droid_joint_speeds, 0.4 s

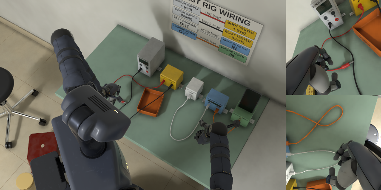R joints 65 9 -90 69 -96 61 -32, 526 115 149, -3 86 -51, -7 -51 -86, 11, tips 18 29 106, 17 66 107, 6 43 74, -10 41 66, -21 39 60. L joints -8 86 -69 116 -19 -55 149, 230 477 44, 5 -5 -100, -68 -73 0, 12, tips 17 -28 106, 17 -66 108, 6 -43 74, -10 -40 66, -21 -39 60. Torso joints 869. Base. Camera 72 -418 1569, 17 48 -86, 93 -38 -3

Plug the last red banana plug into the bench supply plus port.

[0.00, 0.01, 0.00, 0.01, 0.00, 0.00, 0.00, 0.89, 0.000, 0.000, 0.000, 0.000, 0.000, 0.000, 0.000, 0.000, 0.000, 0.000, 0.000, 0.000, 0.000, 0.000, 0.000, 0.07, -0.32, 0.05, -0.36, -0.02, 0.14, -0.19, 0.88, 0.000, 0.000, 0.000, 0.000, 0.000, 0.000, 0.000, 0.000, 0.000, 0.000, 0.000, 0.000, 0.000, 0.000, 0.000, 0.000, 0.000, 0.000, 0.000]
